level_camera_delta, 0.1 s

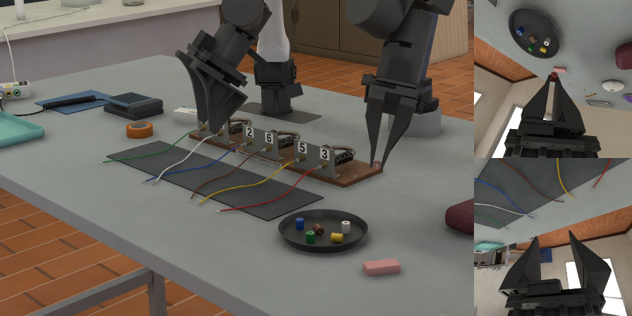R -56 359 1203, -58 79 -18, 33 3 -94, 56. L 176 366 1010, -29 83 -47, 95 19 -24, 11. Camera 1293, -1 33 94, 100 4 0

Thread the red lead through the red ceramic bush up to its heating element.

R526508479502498499500 L522481486492490513497
